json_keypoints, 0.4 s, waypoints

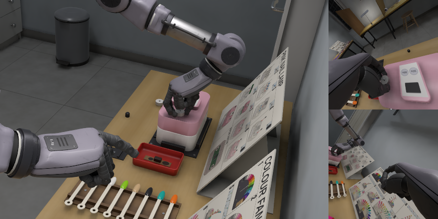R 329 -200 293, 35 33 -88, 64 60 48, 0, tips 32 78 95, 26 110 122, 5 41 64, -11 37 59, -27 36 54. L 327 327 115, 0 0 -100, 89 45 0, 20, tips 16 -29 124, 22 -66 125, 5 -63 125, -12 -43 56, -28 -40 51. Base. Camera 539 -686 759, -21 82 -53, 95 30 10
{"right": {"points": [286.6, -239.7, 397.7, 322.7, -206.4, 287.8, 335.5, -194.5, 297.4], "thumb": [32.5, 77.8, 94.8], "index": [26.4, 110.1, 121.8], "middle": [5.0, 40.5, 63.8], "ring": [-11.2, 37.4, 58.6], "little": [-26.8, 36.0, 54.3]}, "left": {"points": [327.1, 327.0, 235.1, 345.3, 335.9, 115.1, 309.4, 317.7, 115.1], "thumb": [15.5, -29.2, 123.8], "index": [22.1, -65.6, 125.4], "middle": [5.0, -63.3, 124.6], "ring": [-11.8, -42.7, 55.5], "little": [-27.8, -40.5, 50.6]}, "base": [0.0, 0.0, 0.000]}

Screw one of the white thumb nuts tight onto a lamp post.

{"right": {"points": [286.7, -239.5, 397.7, 322.8, -206.1, 287.7, 335.6, -194.2, 297.4], "thumb": [32.4, 78.6, 94.7], "index": [26.7, 110.2, 121.7], "middle": [5.0, 40.5, 63.7], "ring": [-11.1, 37.2, 58.4], "little": [-26.7, 36.0, 54.2]}, "left": {"points": [326.5, 327.4, 235.8, 343.7, 342.0, 115.8, 309.9, 312.6, 115.7], "thumb": [15.5, -25.9, 124.1], "index": [22.2, -68.2, 125.0], "middle": [5.0, -66.3, 124.8], "ring": [-11.6, -41.9, 56.2], "little": [-27.4, -39.8, 51.4]}, "base": [0.0, 0.1, 0.000]}
